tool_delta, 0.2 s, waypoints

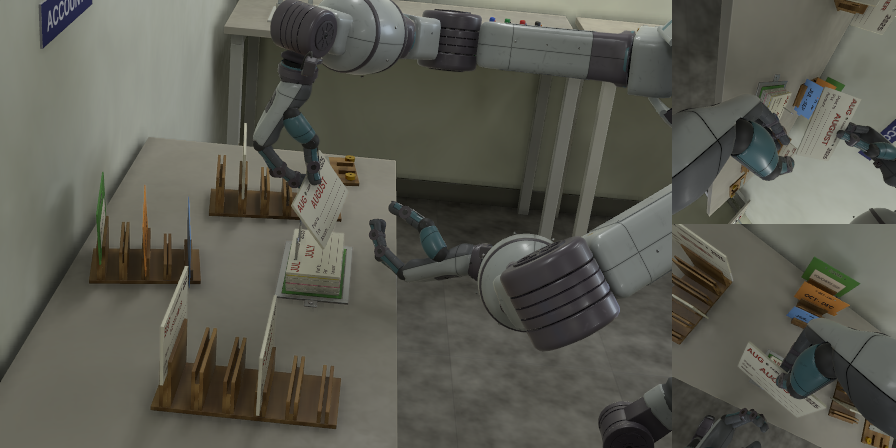R 8 689 1645, 55 84 -3, -84 55 4, 0, tips 21 48 152, 25 68 154, 4 63 153. L 155 764 1668, -63 -47 62, 61 -80 2, 22, tips 21 -37 153, 29 -79 154, 6 -79 155. Base. Camera 907, 4 42 91, 100 -8 0

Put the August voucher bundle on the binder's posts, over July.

R447508489515499500501t502533484i504479490m503487492 L498479539500500500501t500500500i500500500m500500500 B500500500
